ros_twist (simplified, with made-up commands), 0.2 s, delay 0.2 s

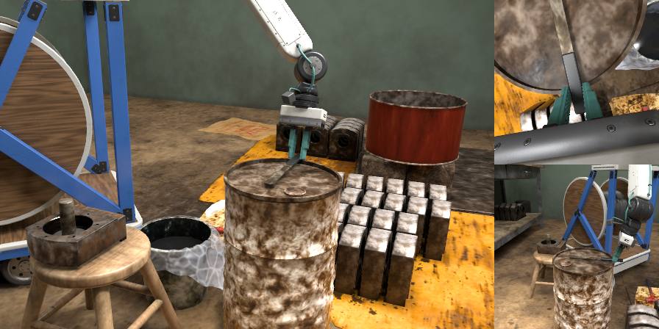R 682 -607 432, -25 -22 -94, -67 74 0, 20. Camera 68 -1653 807, 39 86 -32, 91 -41 2

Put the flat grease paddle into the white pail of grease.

twist: {linear: {x: -0.119, y: 0.059, z: 0.132}, angular: {x: 0.42, y: -0.28, z: -0.18}}
gripper: {position: 0.000}
